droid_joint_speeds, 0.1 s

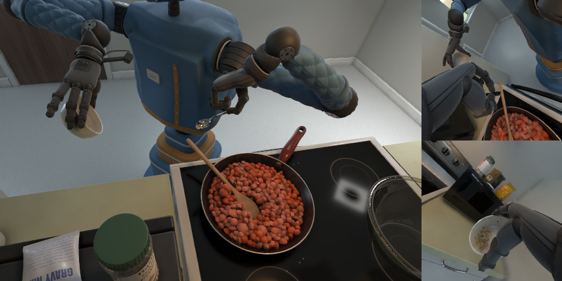R joints 118 22 -90 120 -136 70 -106, 513 53 201, 48 13 -87, 70 53 47, 96, tips 11 -14 120, 30 110 121, 6 107 127, -22 144 97. L joints 150 96 -96 134 -53 89 152, 298 330 204, 18 10 -98, -28 96 5, 0, tips 16 -35 108, 24 -51 109, 6 -44 69, -13 -41 62. Torso joints 296. Camera 772 538 644, -61 -31 -73, -52 85 8

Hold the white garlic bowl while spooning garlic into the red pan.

[0.00, 0.00, 0.00, 0.00, 0.00, 0.00, 0.00, 0.05, 0.000, 0.000, 0.000, 0.000, 0.000, 0.000, 0.000, 0.000, 0.000, 0.000, 0.000, 0.000, -0.06, 0.59, 0.19, 0.06, -0.13, 0.24, 0.18, 1.00, 0.000, 0.000, 0.000, 0.000, 0.000, 0.000, 0.000, 0.000, 0.000, 0.000, 0.000, 0.000, 0.000]
